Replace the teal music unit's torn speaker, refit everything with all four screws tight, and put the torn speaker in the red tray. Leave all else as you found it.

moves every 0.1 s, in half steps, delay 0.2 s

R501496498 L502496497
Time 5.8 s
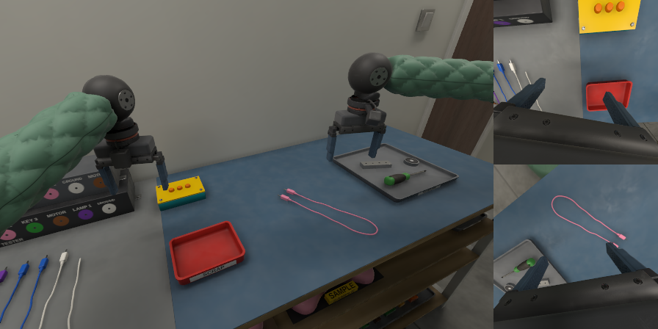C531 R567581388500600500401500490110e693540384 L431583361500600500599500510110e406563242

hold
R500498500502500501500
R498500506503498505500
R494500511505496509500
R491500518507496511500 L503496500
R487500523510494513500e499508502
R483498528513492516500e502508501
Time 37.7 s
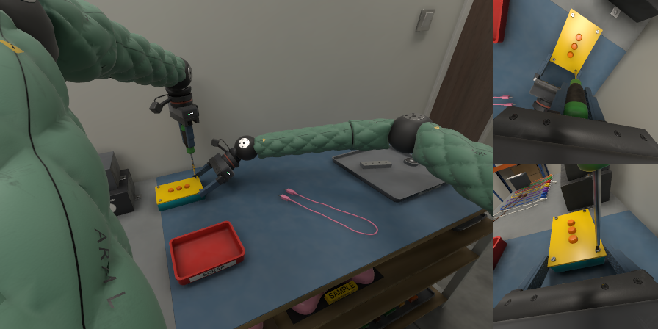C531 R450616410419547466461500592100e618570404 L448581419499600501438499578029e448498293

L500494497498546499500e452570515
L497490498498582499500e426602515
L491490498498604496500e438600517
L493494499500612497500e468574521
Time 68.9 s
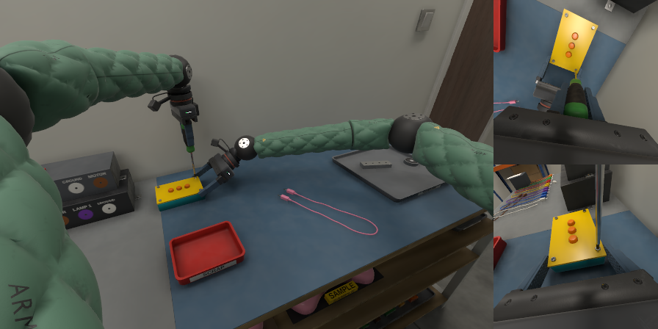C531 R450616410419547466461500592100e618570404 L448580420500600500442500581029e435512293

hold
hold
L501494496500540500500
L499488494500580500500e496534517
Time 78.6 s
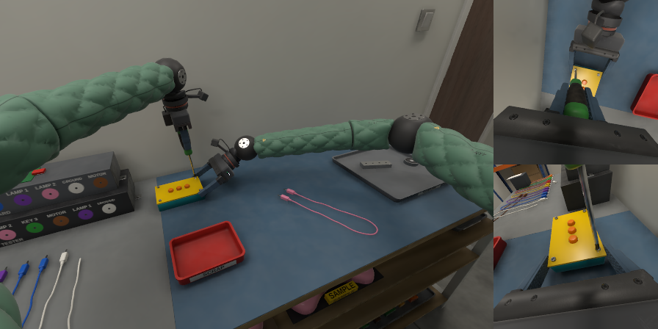C531 R450616410419547465461500592100e618570404 L447580416502599513537511408029e418531286

L503500510492500501500
L501500506494500501500
hold
L498500499
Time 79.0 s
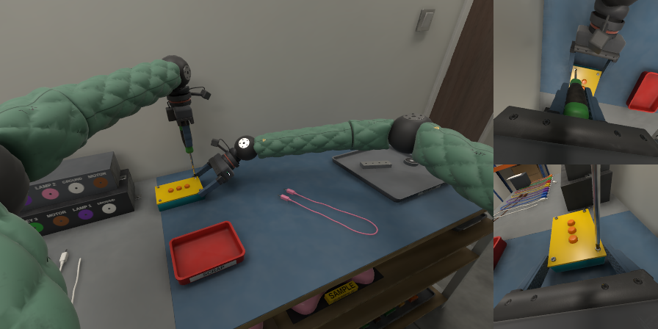C531 R450616410419547465461500592100e618570404 L448580419500600501537501407029e425531293

hold
hold
L500500497500460500500e514504514
L500500497500418500500
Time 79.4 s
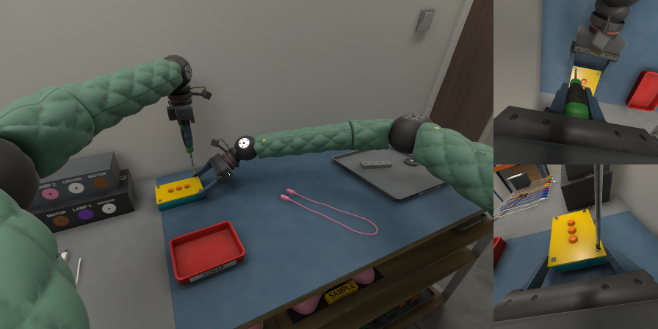C531 R450616410419547465461500592100e618570404 L448580420500600500537500407029e426532294

L500500497502398501500e514496511
R500498497500500500500 L500498497500504500500
hold
hold
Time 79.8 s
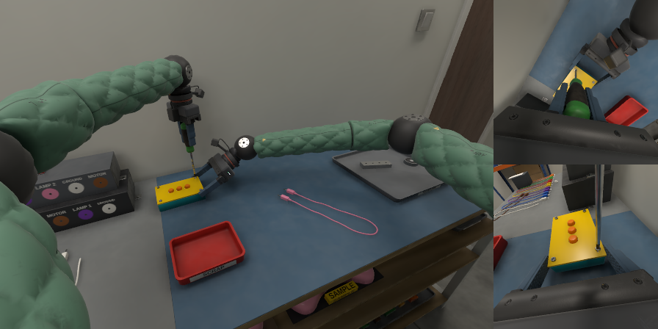C531 R450616410420547464459500591100e618571404 L448580420500600500575500434031e427529294

hold
hold
L499498494
L499498494503504500500
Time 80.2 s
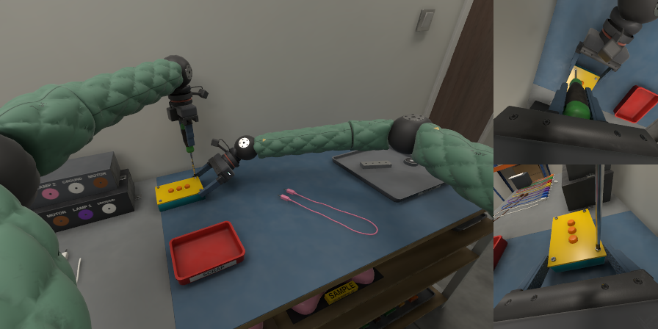C531 R450616410419547465460500592100e618571404 L448580420500600499558499418031e427531295

L499500494503528500500e506514512
L500500497500556500500
L500500497500570500500
L501500498500572500500e508526519
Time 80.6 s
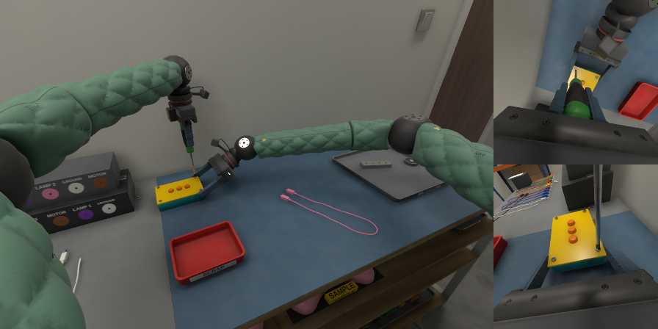C531 R450616410419547465460500592100e618571404 L448580420500600501547501411031e426530294

L500500497500574500500
L501500496500574500500e508524516
L501500496501574498500
L501500496500572497500e508524516
